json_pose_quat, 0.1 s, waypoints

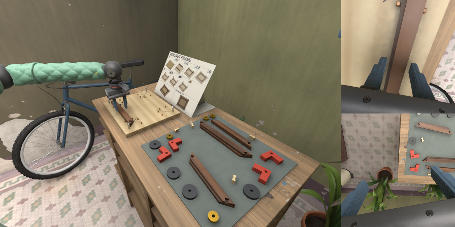R 678 -417 483, 0 0 -100, 0 100 0, 110. L 703 384 63, 0 0 -100, -96 28 0, 40. Base. Camera 284 -330 519, 64 55 -54, 64 -77 -3
{"right": {"position": [0.678, -0.417, 0.483], "rotation": [0.001, 0.000, -1.000, 0.000], "gripper": 0.110}, "left": {"position": [0.703, 0.384, 0.063], "rotation": [0.001, -0.600, 0.800, -0.002], "gripper": 0.040}, "base": [0.000, 0.000, 0.000]}

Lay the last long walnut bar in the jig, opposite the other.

{"right": {"position": [0.678, -0.418, 0.483]}, "left": {"position": [0.719, 0.333, 0.093], "rotation": [-0.002, -0.601, 0.799, 0.003], "gripper": 0.045}}
